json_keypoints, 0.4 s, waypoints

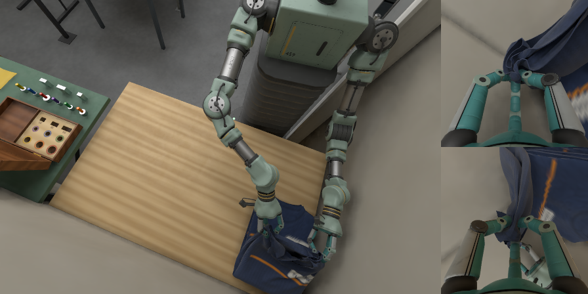R 751 26 1025, 73 34 -59, -63 65 -41, 6, tips 0 -14 146, 9 5 144, -7 6 144. L 794 221 1026, 99 -15 -8, -17 -91 -38, 5, tips 0 12 145, 8 -7 144, -9 -3 143. Base. Camera 744 -195 1822, -33 -4 -94, -23 97 4
{"right": {"points": [663.2, -14.4, 1096.4, 759.5, 17.5, 1030.9, 742.7, 34.8, 1020.0], "thumb": [0.0, -14.1, 146.2], "index": [8.6, 5.4, 143.8], "middle": [-7.5, 5.8, 143.6]}, "left": {"points": [675.9, 238.3, 1034.9, 792.1, 208.9, 1021.1, 796.3, 232.1, 1030.7], "thumb": [0.0, 12.4, 144.9], "index": [8.2, -6.8, 144.5], "middle": [-8.7, -2.5, 143.4]}, "base": [0.0, 0.0, 0.000]}

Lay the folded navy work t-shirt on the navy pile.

{"right": {"points": [622.9, -14.2, 1065.5, 709.4, 26.2, 992.1, 695.3, 38.6, 985.1], "thumb": [0.0, -4.1, 141.5], "index": [0.2, 0.6, 139.1], "middle": [-0.1, 0.2, 138.7]}, "left": {"points": [616.4, 246.8, 1000.1, 733.0, 219.8, 986.8, 736.4, 238.1, 994.2], "thumb": [0.0, 4.6, 141.0], "index": [-0.2, -0.3, 139.2], "middle": [-0.2, -0.2, 139.4]}, "base": [-0.1, 0.0, 0.000]}
